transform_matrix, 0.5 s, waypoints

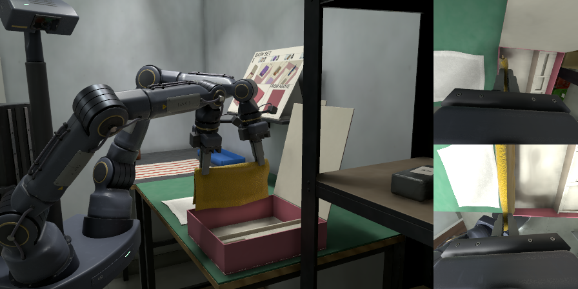R 407 135 998, -16 18 -97, 64 -73 -24, 9. L 547 259 999, 19 2 -98, 65 -75 11, 7. Base. Camera 755 -854 1262, -29 94 -18, 96 29 -3
right matrix: 0.755 0.635 -0.161 0.407 0.655 -0.734 0.179 0.135 -0.004 -0.241 -0.971 0.998; gripper: 0.009
left matrix: 0.735 0.650 0.192 0.547 0.659 -0.752 0.019 0.259 0.157 0.113 -0.981 0.999; gripper: 0.007
base: 0.000 0.000 0.000

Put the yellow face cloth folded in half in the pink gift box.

right matrix: 0.755 0.635 -0.162 0.417 0.655 -0.734 0.180 0.123 -0.005 -0.242 -0.970 0.922; gripper: 0.006
left matrix: 0.730 0.656 0.190 0.558 0.665 -0.746 0.020 0.248 0.155 0.111 -0.982 0.923; gripper: 0.006
